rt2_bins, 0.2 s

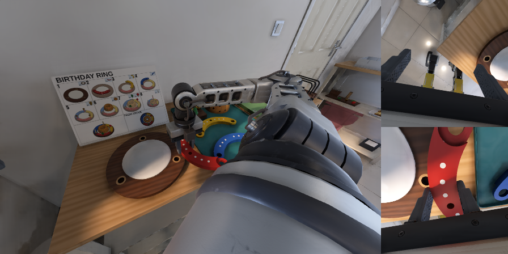R 289 -316 71, 0 0 -100, -44 -90 0, 42. L 465 91 235, 0 0 -100, 0 -100 0, 110. Base. Head -54 40. Camera 90 -69 438, 45 -62 -64, -81 -58 0

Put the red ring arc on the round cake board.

0 134 155 129 128 128 179 181 128 128 128 128 128 128 0 128 128 128 128 128
